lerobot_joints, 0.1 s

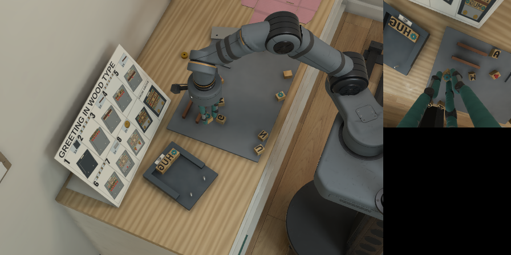R joints 46 -71 37 90 -17 62 125, 536 61 100, -1 0 -100, 89 -45 -1, 27. Torso joints 724. Base. Camera 142 825 1644, 24 -40 -88, -91 -41 -6
{"j1.pos": 46.1, "j2.pos": -71.3, "j3.pos": 37.3, "j4.pos": 90.0, "j5.pos": -16.6, "j6.pos": 62.1, "j7.pos": 124.9, "grip.pos": 21, "t1.pos": 723.7, "forward.pos": 0.0, "left.pos": 0.0, "turn_left.pos": 0.0}

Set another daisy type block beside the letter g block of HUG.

{"j1.pos": 37.1, "j2.pos": -67.3, "j3.pos": 41.2, "j4.pos": 82.5, "j5.pos": -17.6, "j6.pos": 65.9, "j7.pos": 125.0, "grip.pos": 16, "t1.pos": 723.7, "forward.pos": 0.0, "left.pos": 0.1, "turn_left.pos": 0.0}
